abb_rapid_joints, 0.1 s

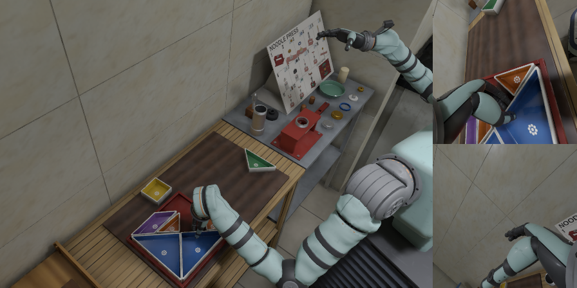R joints 50 47 -15 117 -103 42 -111, 492 -51 432, -20 98 6, 98 20 0, 81, tips 13 -10 103, 18 89 104, 3 90 105. L joints 4 33 36 108 84 -127 -8, 342 530 45, -21 36 -91, -81 45 37, 13, tips 12 -26 105, 18 -53 105, 3 -52 105. Torso joints 217. Base. Camera -125 819 1015, 55 -40 -73, -55 -83 4
T_ROB_R: MoveAbsJ [50.2,46.5,-15.0,116.5,-103.2,41.7,-110.7], vmax, fine, tool0;
T_ROB_R: g_MoveTo 80.6;
T_ROB_R: Set_thumb [12.6,-10.3,103.3];
T_ROB_R: Set_index [17.8,89.0,104.3];
T_ROB_R: Set_middle [3.4,89.6,105.3];
T_ROB_L: MoveAbsJ [4.4,33.1,36.1,107.8,84.0,-126.8,-7.6], vmax, fine, tool0;
T_ROB_L: g_MoveTo 13.3;
T_ROB_L: Set_thumb [12.3,-26.5,104.7];
T_ROB_L: Set_index [17.6,-52.7,105.4];
T_ROB_L: Set_middle [3.1,-52.2,104.8];
Set_torso [217.0];
Set_base [0.0,0.0,0.0];

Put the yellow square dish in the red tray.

T_ROB_L: MoveAbsJ [4.4,34.4,35.9,108.4,86.0,-128.1,-5.5], vmax, fine, tool0;
T_ROB_L: g_MoveTo 16.3;
T_ROB_L: Set_thumb [12.3,-24.9,104.7];
T_ROB_L: Set_index [17.6,-53.8,105.4];
T_ROB_L: Set_middle [3.1,-54.2,104.8];
Set_base [0.1,-0.1,0.0];
